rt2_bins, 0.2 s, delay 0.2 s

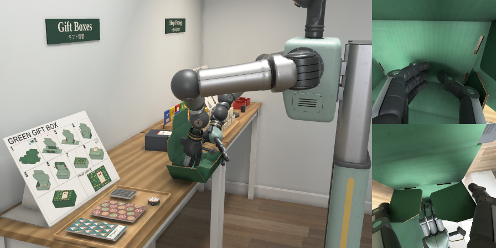R 459 -96 813, 5 70 -71, -100 8 1, 126, tips 0 -95 131, 23 76 145, 0 96 133, -23 96 133. L 497 31 802, 23 -15 -96, 5 99 -15, 17, tips 0 16 142, 23 -18 144, 0 -19 146, -23 -19 146. Base. Camera -15 1545 1408, 32 -91 -25, -94 -33 2

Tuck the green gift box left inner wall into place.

0 128 128 128 128 128 128 0 128 131 130 128 126 129 128 126 129 128 126 129 128 128 128 128 128 128 213 128 128 128 128 128 128 128 128 128 128 128 128 128 128 128
